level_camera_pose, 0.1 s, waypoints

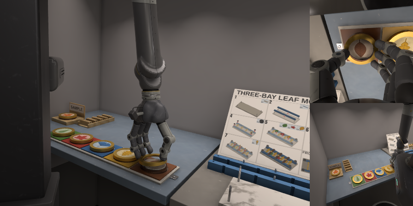R 15 295 680, 11 99 -9, -77 14 62, 64, tips 0 -42 175, 30 41 178, 0 45 178, -30 38 178. Base. Camera 358, 1 19 98, 100 -7 0
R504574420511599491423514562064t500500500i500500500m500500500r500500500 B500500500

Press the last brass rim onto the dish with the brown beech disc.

R504575420510599492423513562050t500517496i500492498m500487498r500494499
